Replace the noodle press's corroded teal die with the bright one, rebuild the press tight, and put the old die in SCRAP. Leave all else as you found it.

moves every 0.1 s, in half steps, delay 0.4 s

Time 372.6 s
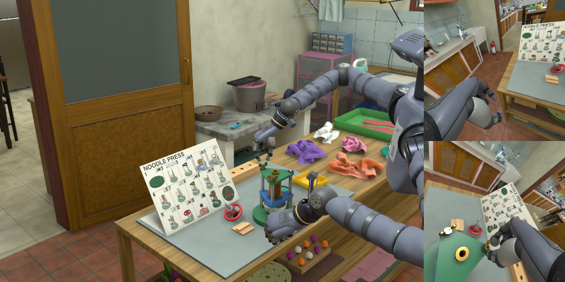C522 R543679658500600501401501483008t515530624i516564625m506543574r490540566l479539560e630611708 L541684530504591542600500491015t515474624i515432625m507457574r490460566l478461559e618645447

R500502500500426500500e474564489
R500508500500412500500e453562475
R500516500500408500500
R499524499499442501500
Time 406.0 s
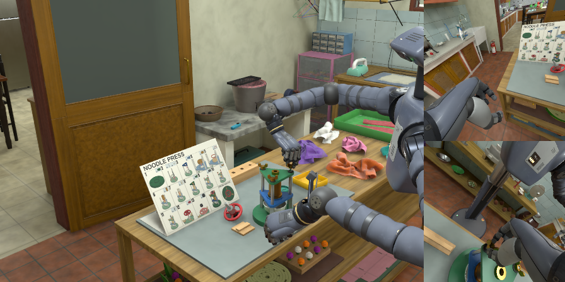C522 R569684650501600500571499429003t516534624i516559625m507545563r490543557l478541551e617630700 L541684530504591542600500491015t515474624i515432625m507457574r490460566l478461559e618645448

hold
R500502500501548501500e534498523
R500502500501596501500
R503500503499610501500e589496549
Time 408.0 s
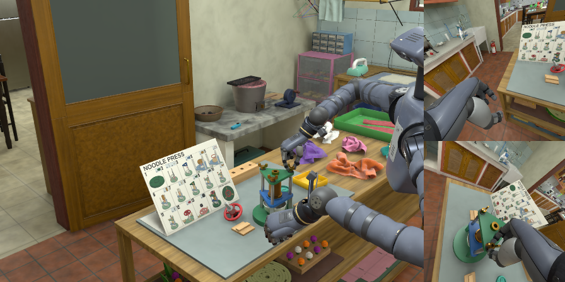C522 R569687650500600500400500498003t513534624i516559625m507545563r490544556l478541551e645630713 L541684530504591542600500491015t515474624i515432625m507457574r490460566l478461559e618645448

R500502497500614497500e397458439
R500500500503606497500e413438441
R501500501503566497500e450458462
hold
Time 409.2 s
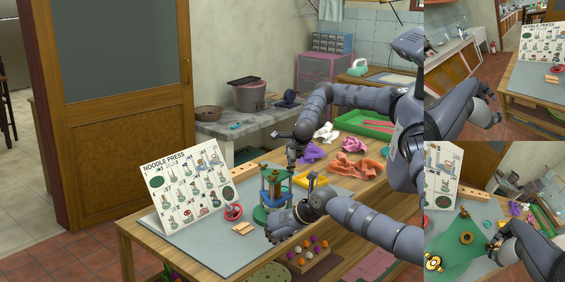C522 R569687650499600501494499600003t515533624i516559625m507545563r490544556l478541551e608626693 L541684530504591542600500491015t515474624i515432625m507457574r490460566l478461559e618645447

R500498500500492500500e501490501
R499484499499454499500e517460519
R497468500499414499500i500501500m500500502r500498502l500499502e544450538
R500466500500396500500r500498503l500499503e569460554
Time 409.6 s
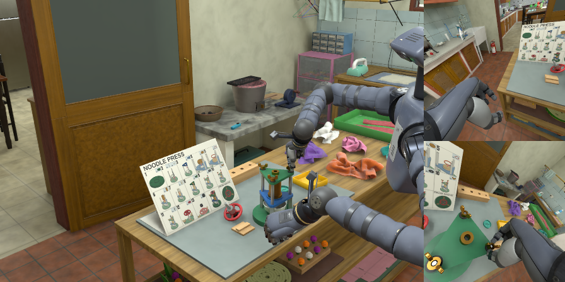C522 R569687650499600501495499600007t515531624i516561625m507545563r490544556l478541551e608627693 L541684530504591542600500491015t515474624i515432625m507457574r490460566l478461559e618645447

R504474502500392500500m500500504r500499504e589472558
R501484501500390500500t500499500i499501500m499500505r500499503l501498503e603482559
R500494500500392500500r500497504l502498503e610492555
R500498500499398501500m499501504r500498504l501498503
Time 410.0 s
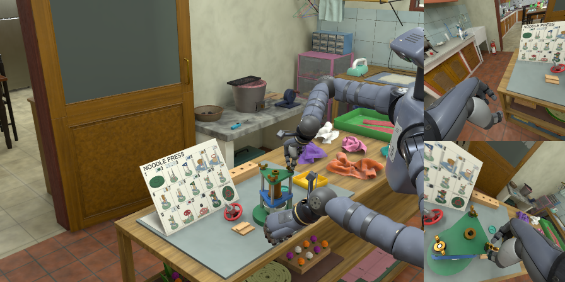C522 R568684650500600500462500592007t515531624i516562625m507545564r490543556l478541551e612620697 L541684530504591542600500491015t515474624i515432625m507457574r490460566l478461559e618645447

R500500500497404500500m500500502l500500502
R501500501499414499500m500500502r500500502l500500502
R499500501499424501500m500500502r500500502
R499500501499428501500m500500502l501500502
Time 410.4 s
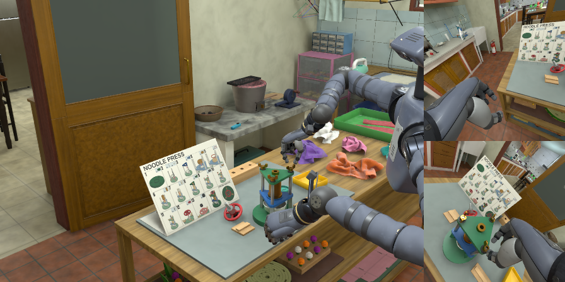C522 R569680650501600501406500534008t515531624i515563625m506544569r490540561l479539555e633615710 L541684530504591542600500491015t515474624i515432625m507457574r490460566l478461559e618645447

R499500501500430500500m500500502r500501501e506490500
R499500501500432500500r500501501l500501501 Le501508501
R499500501500434500500m500499501
R500502500500430500500m500499501
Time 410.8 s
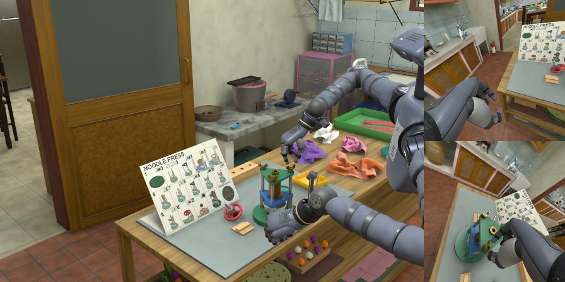C522 R569680650500600501405501469009t515530624i515564625m506544571r490539565l479538558e647616714 L541684530504591542600500491015t515474624i515432625m507457574r490460566l478461559e618645447

R500506500500422500500e465532494
R501512499497420500500
R501522499497444500500
R499528499
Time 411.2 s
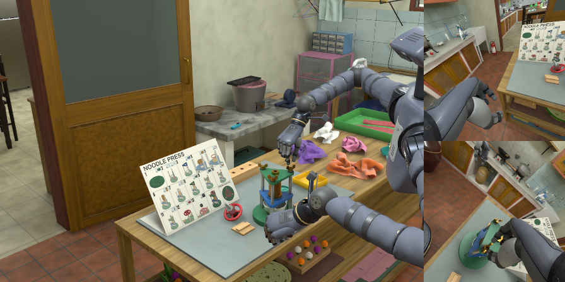C522 R569680650500600501433501426009t515530624i515564625m506544573r490540566l479539559e647615714 L541684530504591542600500491015t515474624i515432625m507457574r490460566l478461559e618646448

R500522500503524500500
R501510501503562500500
R504502502500578500500
R503500500499576501500e538482509
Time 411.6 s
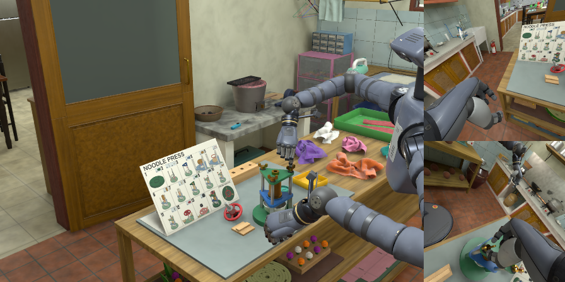C522 R569682650500600499479499402008t515530624i515563625m506543574r490540566l479539559e639621712 L541684530504591542600500491015t515474624i515432625m507457574r490460566l478461559e618646448

R501500499499570501500
R499500499500568500500
R499500499500568500500i500499500
R500500500500570500500t501501501
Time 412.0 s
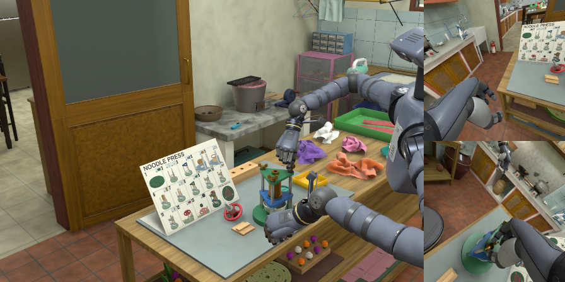C522 R569686650500600501445501416008t515530624i515564626m506543574r490540566l479539559e645621714 L541684530504591542600500491015t515474624i515432625m507457574r490460566l478461559e618646448

R500500500500572500500
R499500501500582500500
R499500501500594500500t502501500
R497500500501602501500
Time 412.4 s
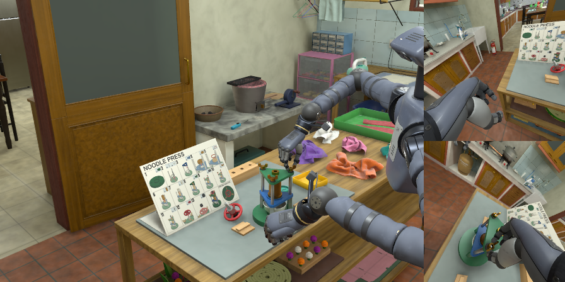C522 R569686650500600500411500455009t514530624i515564626m506543574r490540566l479539559e648619714 L541684530504591542600500491015t515474624i515432625m507457574r490460566l478461559e618646448

R497500500501606501500i500498499e396514458
R499500499500608500500
R499500499500610500500e396504437
R500502500500610497500e405472435
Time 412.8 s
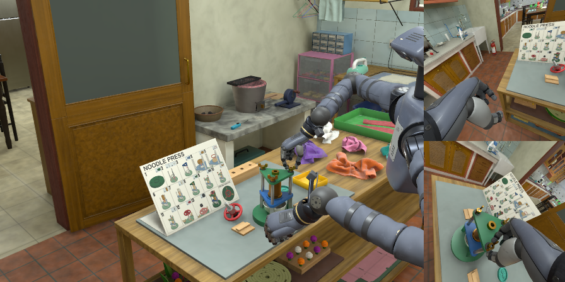C522 R569686650501600500401501515009t514530625i515564626m506543574r490540566l479539559e640623712 L541684530504591542600500491015t515474624i515432625m507457574r490460566l478461559e618646448

R500500500500606497500t502502499e421464439
R500494500501540499500
R500490500501450499500e524468521
R503486503500398497500e565462552
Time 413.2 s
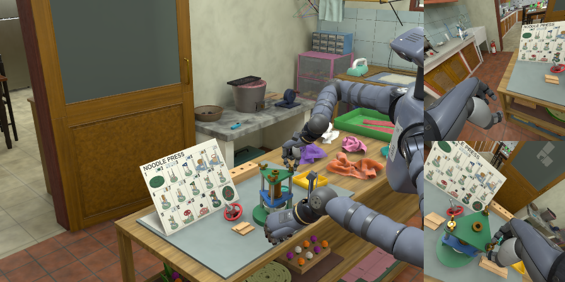C522 R569686650499600499443500582009t515530625i515563625m506543574r490540566l479539559e618626701 L541684530504591542600500491015t515474624i515432625m507457574r490460566l478461559e618646448

R504484504499384499500t500501500i500501501e593472562
R503486500500384500500t499500500e608482565
R501486499500386500500t499499500i500501500e614490556
R499488499500396500500t499499500e605494543
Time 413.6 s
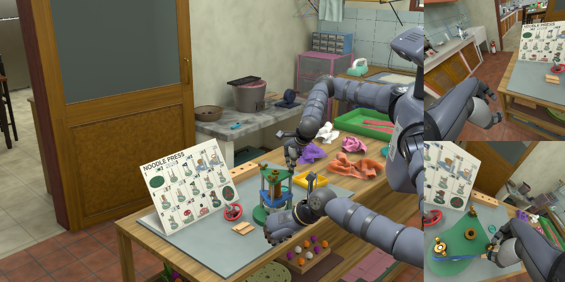C522 R568685650499600500465500594007t516531624i515562625m506543574r490540566l479539559e611619697 L540685530504591542600500491015t515474624i515432625m507457574r490460566l478461559e618645448

R500490500499408501500e585496526
R501492501497414500500
R499494501497422500500
R499498501497430500500
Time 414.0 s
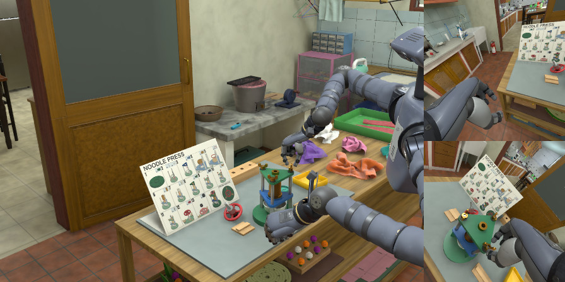C522 R569682650501600501406500533007t516531624i515563626m506543574r490540566l479539559e633614709 L541684530504591542600500491015t515474624i515432625m507457574r490460566l478461559e618645448

R499500501499432499500
R496498501499434501500
R497498500499434501500
R500500500499432501500e483530499
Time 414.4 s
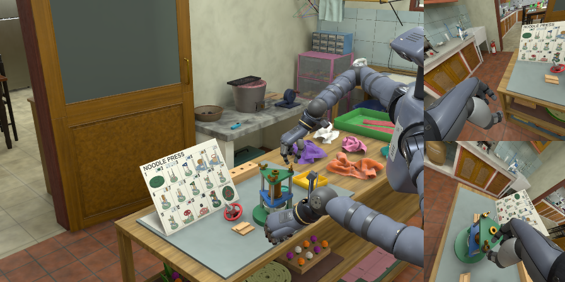C522 R569680650500600501405501468008t515531624i516563625m506543574r490540566l479539559e647613714 L541684530504591542600500491015t515474624i515432625m507457574r490460566l478461559e618645448

R500500500500430500500
R500502500500420500500
R500500500500404500500
R501504499500392500500
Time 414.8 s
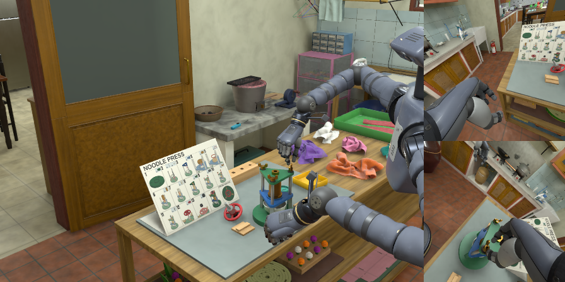C522 R569680650500600500433500426008t515531624i516563625m506543574r490540566l479539559e647613714 L541684530504591542600500491015t515474624i515432625m507457574r490460566l478461559e618645448

R499510499500386500500
R499520499500414500500e428510465
R500530500500462500500e464504481
R501526501503522500500
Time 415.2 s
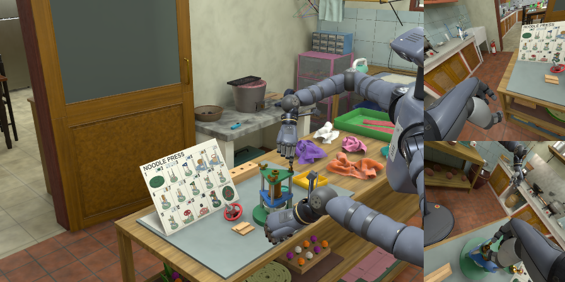C522 R569680650500600500488500401008t515531624i516563625m506543574r490540566l479539559e637619711 L541684530504591542600500491015t515474624i515432625m507457574r490460566l478461559e618645448

R503512503503578500500
R503502503501606501500
R504500502499614501500e588484536
R501500499499604501500e571464523
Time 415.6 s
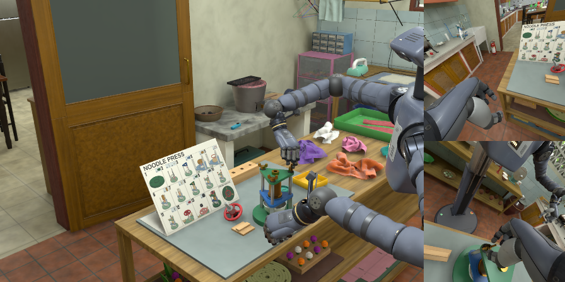C522 R569684650500600499546499411008t515531624i516563625m506543574r490540566l479539559e623622705 L541684530504591542600500491015t515474624i515432625m507457574r490460566l478461559e618645448

R499500499499584501500
R499500499500570500500t501505499i500495499m500500499r500500499l500500499
R500500500500564500500t502507498i501493498m500500497r500500497l501500497
R501500501499564501500t501505499i500496499
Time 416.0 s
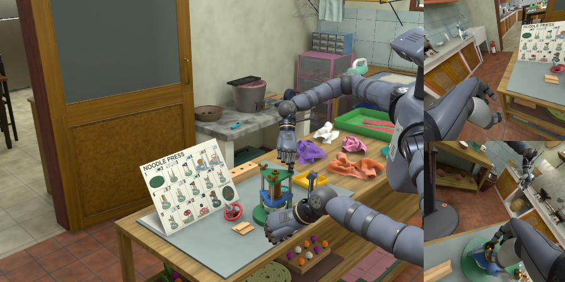C522 R569686650500600501478501402008t514530624i515564625m506543574r490540566l479539559e638621712 L541684531504591542600500491015t515474624i515432625m507457574r490460566l478461559e618645448

R501498499499566501500t501503500m500500497r500500497l501500497
R501498499500566500500t501502500m500500497r500500497l500501498
R500500500500568500500m500500497r500501498
R497500500501578501500
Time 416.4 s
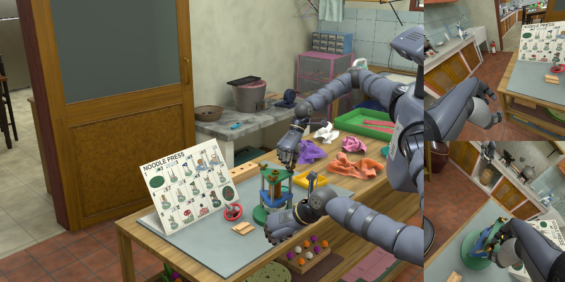C522 R569686650501600501429501430006t514532624i516562625m506544573r490540565l479539558e646616714 L541684530504591542600500491015t515474624i515432625m507457574r490460566l478461559e618645448

R499498501501586501500
R500500500500596500500
R497500500500608500500t501501500i500499500e396512461
R497500500500616500500m500500501r500500501l500500501
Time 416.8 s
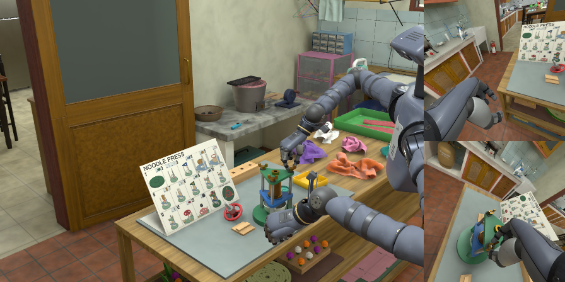C522 R569686650500600500404500473005t514533624i515562625m507544569r490540561l479540555e646618714 L541684530504591542600500491015t515474624i515432625m507457574r490460566l478461559e618645448

R499500499501618499500m500500502e386514435
R500500497500618497500t501501500i500501500r500500502l500499502e395480430 Le501500499
R501500499500616497500m500500502e408440424
R501500501501586499500e441442445
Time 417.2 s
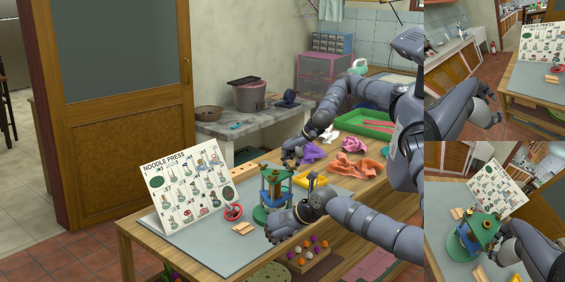C522 R569686650500600499410500544005t514532624i515562625m507544568r490541561l479540555e631621709 L541684530504591542600500491015t515474624i515432625m507457574r490460566l478461559e618645448

R501498501501540499500t502500500m500500502
Rr500500501
Rl501500501
Rt501500500
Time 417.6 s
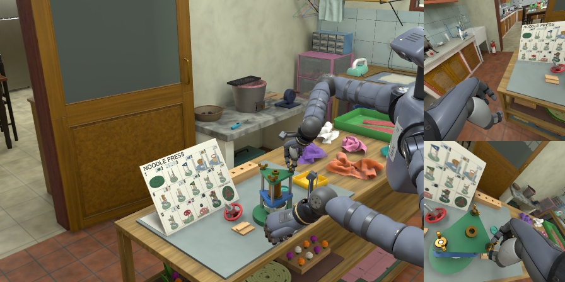C522 R569686650499600499477501597006t514532624i516562625m507544570r490541563l478539557e609617694 L541684530504591542600500491015t515474624i515432625m507457574r490460566l478461559e618645447

hold
R499498499500490500500
R497492500500448500500e524480521
R499488501500406500500e550468538
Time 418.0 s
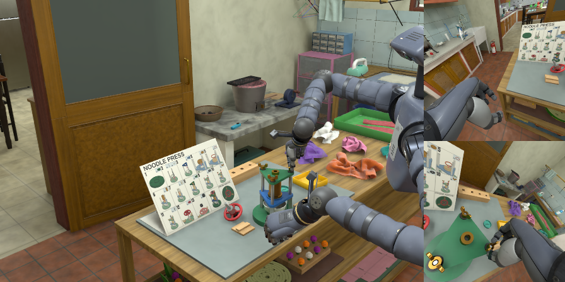C522 R569686650499600500494500600007t515531624i516563625m507543572r490541564l479539557e606614691 L541684530504591542600500491015t515474624i515432625m507457574r490460566l478461559e618645448

R503484500500388500500t501499500m500500502r500500502l500500502e575470554
R503484500500384500500t500499500i499500500e597480567
R501484501500384500500r500499501l500500501e612490566
R500486500500388500500e614498556
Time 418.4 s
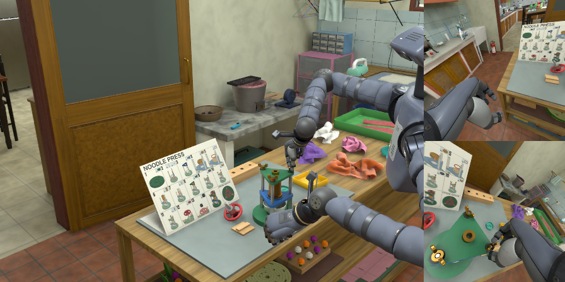C522 R568685650500600500477500597007t515531624i516563625m507543572r490541564l479539558e608612693 L541684530504591542600500491015t515474624i515432625m507457574r490460566l478461559e618645448

R500490500500400500500e598500541
R500492500499412501500e574492523
R500492500497420500500
R500496500497432500500
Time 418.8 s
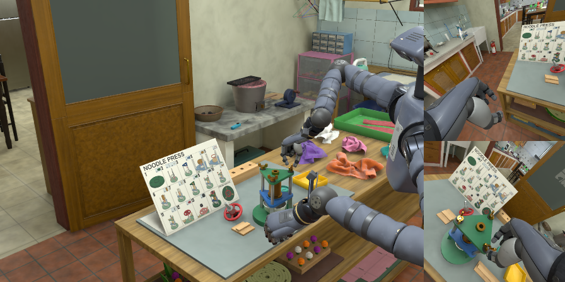C522 R569682650501600500411500545008t515530624i515563625m507543574r490541566l479539560e628607706 L541684530504591542600500491015t515474624i515432625m507457574r490460566l478461559e618645448

R499498501497440500500
R497500503500442500500
R497500503501442501500e500518503
R500500500500440500500e498544507
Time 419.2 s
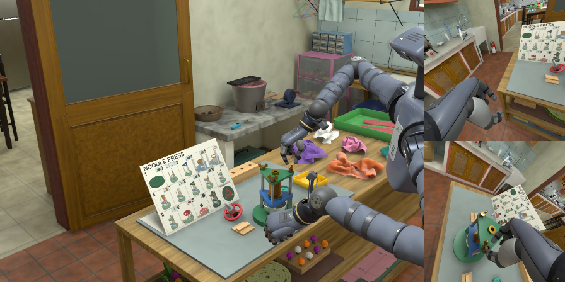C522 R569680650501600501403501477008t515530624i515563625m507543574r491540566l479539560e644606712 L541684530504591542600500491015t515474624i515432625m507457574r490460566l478461559e618645448

R501500499500438500500e491552505
R500500500499436501500e482548500
R500500500500424500500e462552493
R500500500501406499500
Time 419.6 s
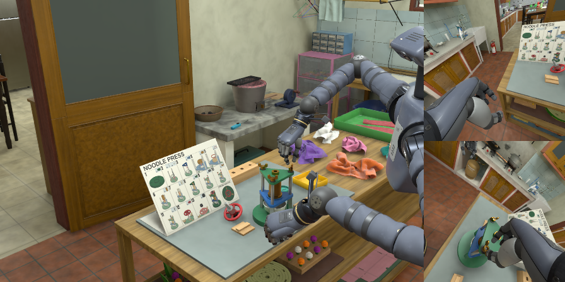C522 R569680650500600501422501437008t515530624i515563625m507543574r491540566l479539560e646606713 L541684530504591542600500491015t515474624i515432625m507457574r490460566l478461559e618645447

R500506500500392500500
R499510499500386500500
R499518499500410500500
R499528499500458500500e460508479
